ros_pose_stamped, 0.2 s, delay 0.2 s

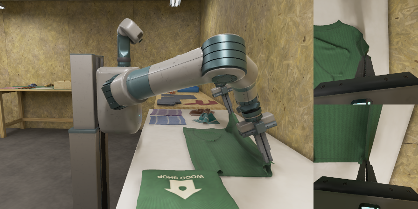R 638 -250 868, 38 0 -93, 93 0 38, 4. L 643 245 952, 38 -1 -93, 93 0 38, 3. Base. Camera 228 -1078 1206, -2 99 -16, 100 2 0
right_pose: {position: {x: 0.6376, y: -0.2504, z: 0.8679}, orientation: {x: 0.693, y: 0.694, z: 0.136, w: 0.137}}
right_gripper: {position: 0.0037}
left_pose: {position: {x: 0.6432, y: 0.2451, z: 0.9522}, orientation: {x: 0.694, y: 0.693, z: 0.133, w: 0.138}}
left_gripper: {position: 0.0032}
base: {forward: 0.0000, left: 0.0000, turn_left: 0.000}

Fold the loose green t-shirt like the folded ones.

right_pose: {position: {x: 0.6427, y: -0.2653, z: 0.8679}, orientation: {x: 0.693, y: 0.694, z: 0.136, w: 0.138}}
right_gripper: {position: 0.0000}
left_pose: {position: {x: 0.6493, y: 0.2306, z: 0.9518}, orientation: {x: 0.694, y: 0.694, z: 0.133, w: 0.139}}
left_gripper: {position: 0.0003}
base: {forward: -0.0052, left: 0.0122, turn_left: 0.000}
